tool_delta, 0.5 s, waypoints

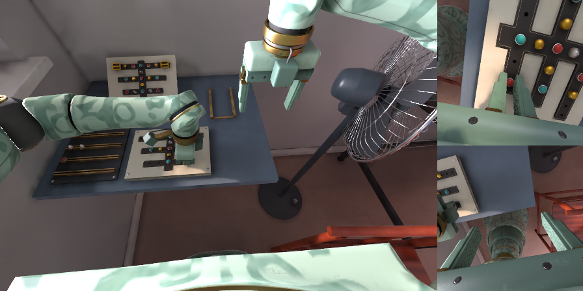R 100 263 283, 0 100 0, 100 0 8, 90. L -99 479 270, -12 99 0, -8 -1 100, 11. Base. Camera 505, 0 83 56, 100 0 0

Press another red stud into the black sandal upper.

R502500500500500500500 L501500495500500500515 B500500500
